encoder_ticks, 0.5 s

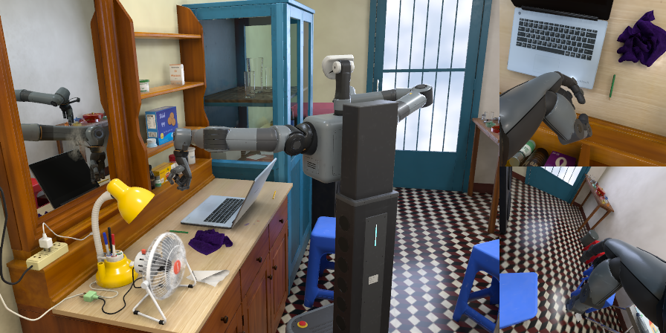R joints 90 110 -84 135 76 -103 122, 447 -424 309, -1 0 -100, 15 -99 0, 52, tips 16 -1 124, 28 93 125, 6 43 74, -13 41 66. L joints 11 97 -19 100 88 -86 -72, 426 597 176, -12 71 -69, -4 69 72, 9, tips 17 -29 108, 26 -64 109, 6 -43 75, -13 -40 67. Torso joints 617. Base. Camera -1243 1027 741, 87 -41 -28, -44 -90 -3
3068,3296,1093,3585,2911,871,3437,52,16,-1,124,28,93,125,6,43,74,-13,41,66,2172,3153,1826,3188,3047,1073,1233,9,17,-29,108,26,-64,109,6,-43,75,-13,-40,67,617,0,0,2048

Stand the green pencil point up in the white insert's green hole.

3066,3296,1092,3586,2909,873,3439,52,16,-1,124,28,93,125,6,43,75,-13,41,66,1979,2971,2140,3133,3059,1081,1363,9,18,-28,108,25,-64,109,6,-43,75,-13,-40,67,619,0,0,2048
